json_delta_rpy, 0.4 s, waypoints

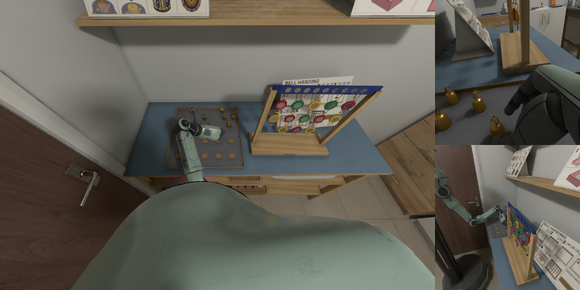R 627 -210 842, 49 -44 -76, -66 -75 1, 22, tips 20 28 149, 20 85 150, 8 52 89, -13 49 79. Base. Camera 96 -23 1549, 51 -18 -84, -33 -94 0

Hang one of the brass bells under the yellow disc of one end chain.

{"arm": {"position": {"x": 9.2, "y": -7.2, "z": -16.8}, "rotation": {"roll": 0.0, "pitch": -0.1, "yaw": 0.1}, "grip": 0.12, "thumb": {"thumb_x": -0.5, "thumb_y": 5.9, "thumb_z": 0.0}, "index": {"index_x": 0.3, "index_y": -7.6, "index_z": 0.1}, "middle": {"middle_x": -0.1, "middle_y": 0.3, "middle_z": 0.4}, "ring": {"ring_x": 0.0, "ring_y": 0.1, "ring_z": -0.7}}, "base": {"forward": 0.0, "left": 0.1, "turn_left": -0.1}}
